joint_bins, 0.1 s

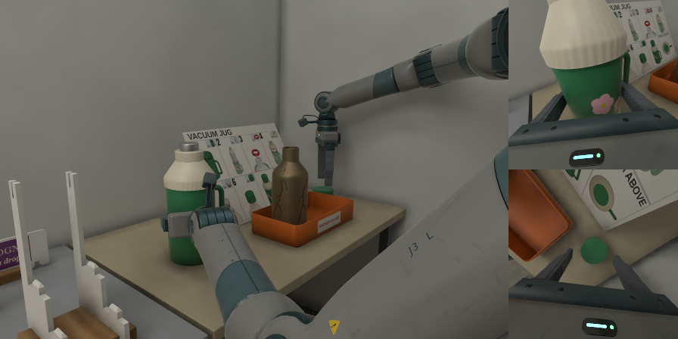R joints 84 82 -103 68 97 -72 -36, 462 -775 86, -1 0 -100, 36 -93 -1, 98. L joints 35 -2 -53 76 -152 23 -1, 704 -258 91, 59 -77 -24, -80 -61 0, 109. Torso joints 732. Camera 295 502 387, 31 -93 -21, -95 -31 0

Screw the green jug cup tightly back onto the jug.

122 126 127 126 131 135 127 194 128 128 128 128 128 128 128 197 128
